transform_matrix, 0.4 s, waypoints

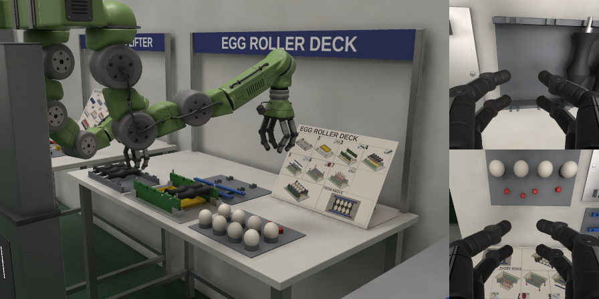R 555 -338 1111, 0 0 -100, 0 100 0, 30, tips 18 -23 146, 18 23 147, -18 23 147, -18 -23 147. L 454 318 939, 0 11 -99, 4 99 11, 33, tips 19 25 146, 18 -25 146, -18 -25 146, -18 25 146. Base. Camera -535 -1260 1434, 67 71 -23, 73 -68 0
right matrix: -1.000 0.000 -0.001 0.555 0.000 1.000 0.002 -0.338 0.001 0.002 -1.000 1.111; gripper: 0.030; thumb: 0.018 -0.023 0.146; index: 0.018 0.023 0.147; middle: -0.018 0.023 0.147; ring: -0.018 -0.023 0.147
left matrix: -0.999 0.040 0.004 0.454 0.040 0.993 0.111 0.318 0.001 0.111 -0.994 0.939; gripper: 0.033; thumb: 0.019 0.025 0.146; index: 0.018 -0.025 0.146; middle: -0.018 -0.025 0.146; ring: -0.018 0.025 0.146
base: 0.000 0.000 0.000

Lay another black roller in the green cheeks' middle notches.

right matrix: -1.000 0.000 -0.002 0.555 0.000 1.000 0.001 -0.338 0.002 0.001 -1.000 1.111; gripper: 0.031; index: 0.018 0.024 0.147; middle: -0.018 0.024 0.147; ring: -0.018 -0.024 0.147
left matrix: -0.999 0.039 0.008 0.456 0.040 0.970 0.238 0.407 0.002 0.239 -0.971 0.926; thumb: 0.019 0.024 0.146; index: 0.018 -0.024 0.146
